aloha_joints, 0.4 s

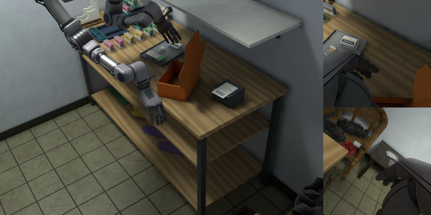R joints 30 -15 52 159 46 -167, 621 3 93, 0 0 -100, 100 0 0, 96, tips 15 -12 123, 26 105 124, 5 106 125, -16 106 122, -40 102 103. L joints -13 -10 125 -40 -100 141, 328 352 227, 62 17 -76, 68 -61 42, 96, tips 15 12 123, 26 -105 124, 5 -106 125, -16 -106 122, -40 -102 103. Torso joints 595. Base. Camera 1761 -680 1205, -66 41 -63, 57 82 -6
[-0.234, -0.174, 2.179, -0.699, -1.744, 2.465, 1.00, 0.015, 0.012, 0.123, 0.026, -0.105, 0.124, 0.005, -0.106, 0.125, -0.016, -0.106, 0.122, -0.040, -0.102, 0.103, 0.524, -0.268, 0.901, 2.769, 0.810, -2.912, 1.00, 0.015, -0.012, 0.123, 0.026, 0.105, 0.124, 0.005, 0.106, 0.125, -0.016, 0.106, 0.122, -0.040, 0.102, 0.103, 0.595, 0.000, 0.000, 0.000]

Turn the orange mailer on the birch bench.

[-0.231, -0.178, 2.175, -0.703, -1.742, 2.465, 1.00, 0.015, 0.012, 0.123, 0.026, -0.105, 0.124, 0.005, -0.106, 0.125, -0.016, -0.106, 0.122, -0.040, -0.102, 0.103, 0.527, -0.266, 0.898, 2.772, 0.809, -2.913, 1.00, 0.015, -0.012, 0.123, 0.026, 0.105, 0.124, 0.005, 0.106, 0.125, -0.016, 0.106, 0.122, -0.040, 0.102, 0.103, 0.595, 0.040, -0.047, 0.105]
